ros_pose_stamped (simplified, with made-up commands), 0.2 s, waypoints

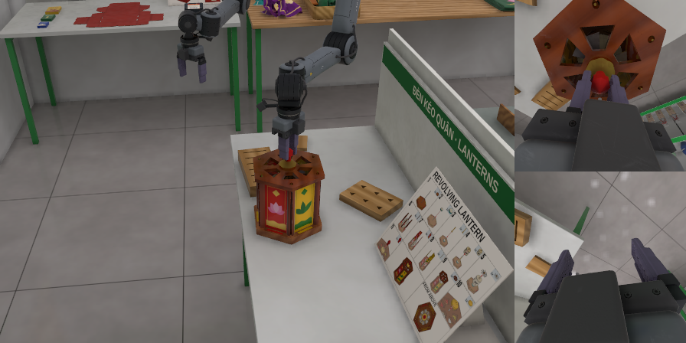R 260 -293 268, 0 0 -100, 0 -100 0, 94. L 484 321 255, 0 0 -100, 100 -3 0, 30. Base. Camera 1620 1143 1080, -65 -54 -54, -63 78 -2
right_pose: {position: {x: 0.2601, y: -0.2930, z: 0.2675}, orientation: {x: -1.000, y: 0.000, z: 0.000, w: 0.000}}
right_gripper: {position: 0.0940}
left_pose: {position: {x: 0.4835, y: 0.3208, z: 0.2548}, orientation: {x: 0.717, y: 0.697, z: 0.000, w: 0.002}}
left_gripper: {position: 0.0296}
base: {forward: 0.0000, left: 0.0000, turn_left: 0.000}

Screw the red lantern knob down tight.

right_pose: {position: {x: 0.2601, y: -0.2931, z: 0.2676}, orientation: {x: -1.000, y: 0.000, z: 0.000, w: 0.000}}
left_pose: {position: {x: 0.4834, y: 0.3208, z: 0.2548}, orientation: {x: 0.853, y: 0.522, z: 0.000, w: 0.001}}
left_gripper: {position: 0.0238}
base: {forward: 0.0002, left: 0.0001, turn_left: 0.000}
